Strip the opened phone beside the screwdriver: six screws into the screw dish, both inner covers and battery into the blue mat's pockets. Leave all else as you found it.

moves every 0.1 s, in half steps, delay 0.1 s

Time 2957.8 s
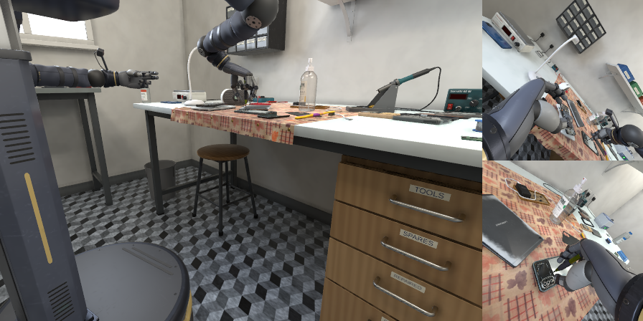C517 R502508492515599502599485499022t515528624i523566626m506566625r490540566l478539560e510451423 L403486529597500475475500403035t515478624i524428625m506428625r490460566l478461559e312483448

R500508500
hold
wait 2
Rt500505500i500495500m500495500
hold
Ri500494500m500495500
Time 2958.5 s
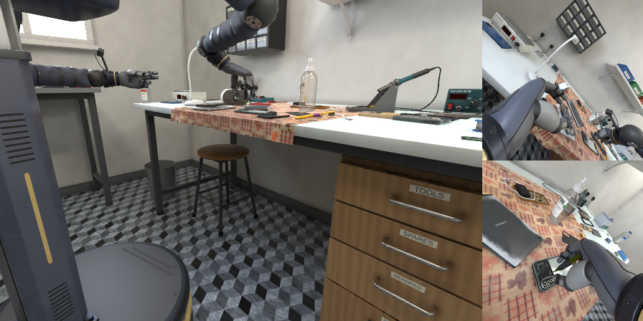C517 R502508492515599502599485498021t515529624i523565626m506565625r490540566l478539560e510451423 L403486529597500475475500403035t515478624i524428625m506428625r490460566l478461559e312483448

Rt500504500i500494500m500495500
Rt500504500i500495500m500495500
Rt500504500i500499500
Rt500501499i500497499m500499499
Rt501507498i499494498m500497498r500500498l500500498
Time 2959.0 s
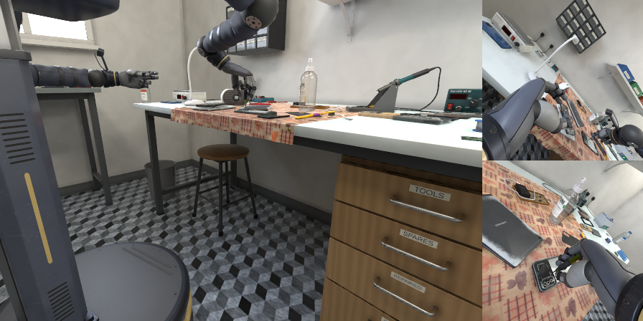C517 R502508492516599502599484498007t515536624i524559626m506558626r490540566l478539560e510451423 L403486529597500475475500403035t515478624i524428625m506428625r490460566l478461559e312483448

Rt502513495i499491497m500494497r500500497l501500497
Rt502516494i498490496m500492496
R499510497r500500497l501501497
R499516497t502515494i498490496m499493497r500500497
R500518496499498502500l501501498
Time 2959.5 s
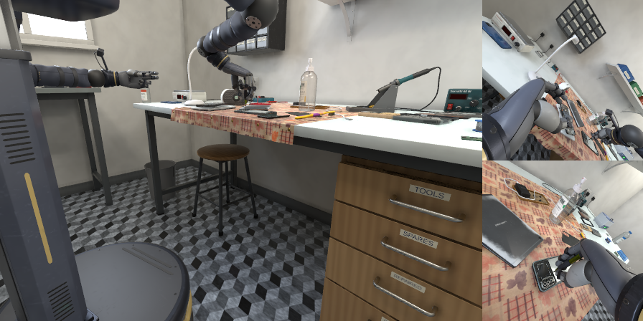C517 R502508492516599502599484498003t515538623i524557625m507556624r490540562l479539556e510451423 L403486529597500475475500403035t515478624i524428625m506428625r490460566l478461559e312483448

R500518496499494502500r500500497l500500498
R502518497497488501500
R502518497496484502500r500501497l500500498
R500518496498482503500
R502518494499480502500
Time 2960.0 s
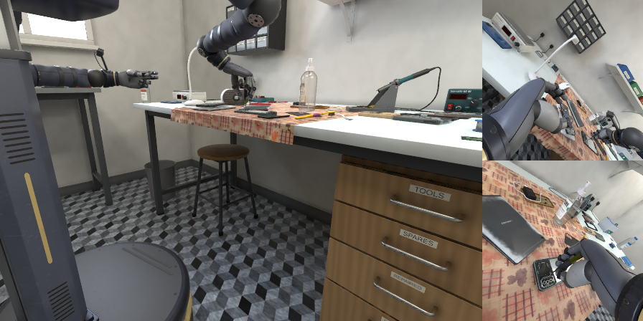C517 R502508492515599503599485508002t515538623i525556625m506555624r490541558l479540553e511451421 L403486529597500475475500403035t515478624i524428625m506428625r490460566l478461559e312483448

R502518494497474501500t501515495m500494497r500501498l500501499
R502518494497470501500
R502518494497470501500e520488472
R502518494497468501500r499501499l500501499e521486471
R503518495496466502500e521486468
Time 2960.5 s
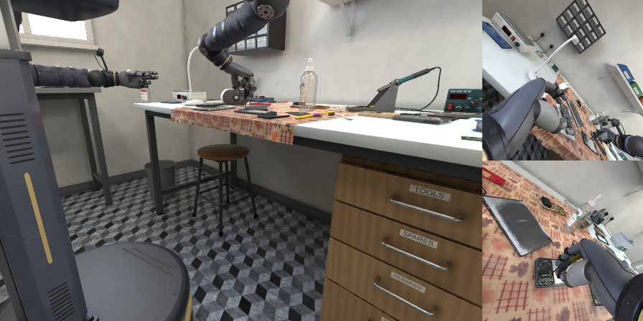C517 R502508491515599507593484533002t515539624i525557625m506555624r490542556l478541552e516448415 L403486529597500475475500403035t515478624i524428625m506428625r490460566l478461559e312483448

R504518493496466502500e519488467
R503518492499466502500e519486467
R502518494499464502500
R503518495497464501500
R503518495497466501500
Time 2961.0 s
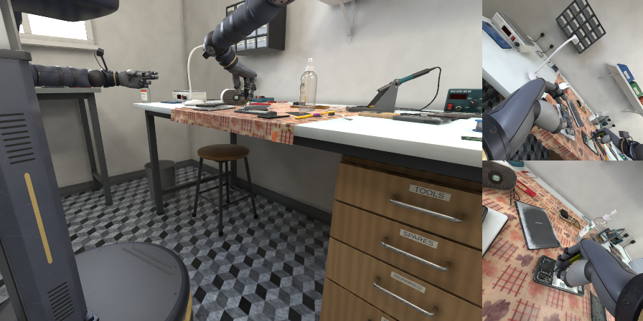C517 R502508491512599512578484561002t515539624i525557625m506555624r490542556l478542551e522443407 L403486529597500475475500403035t515478624i524428625m506428625r490460566l478461559e312483448

R503518495496466502500
R503518495496466502500
R503518495497466501500
R503518495497466501500
R503518495499466502500e510480478
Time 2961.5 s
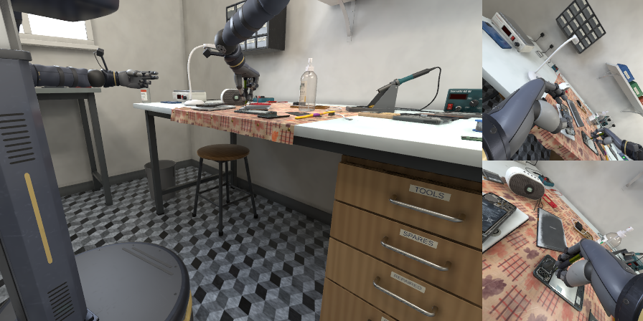C517 R503508491508599514554484583002t515539624i525557625m506555624r490542556l478542551e525438399 L403486529597500475475500403035t515478624i524428625m506428625r490460566l478461559e312483448

R503518495499466502500
R503518495497466501500
R505518496497468501500
R504516498496470502500
R504516498496474502500
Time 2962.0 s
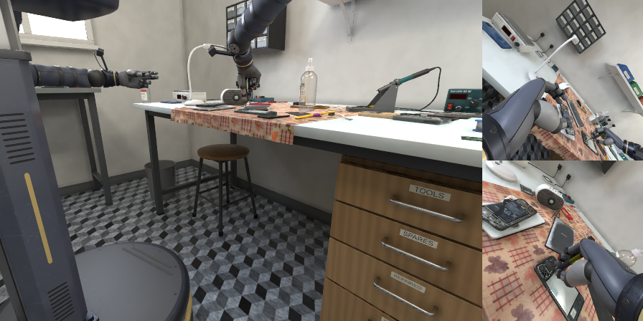C517 R503508490503599516526484595002t515539624i525557625m506555624r490542556l478542551e528433393 L403486529597500475475500403035t515478624i524428625m506428625r490460566l478461559e312483448

R504516498497478501500
R502514497497480501500
R502512497497484501500
R501512498499488502500
R501512498499492502500
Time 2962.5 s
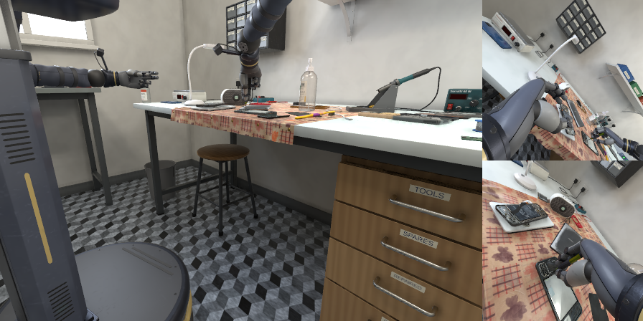C517 R503508491500599516507485599002t515539624i525556625m506555624r490542556l478542551e529428393 L403486529597500475475500403035t515478624i524428625m506428625r490460566l478461559e312483448

hold
Rt502515494i497491497r500501500
hold
hold
hold
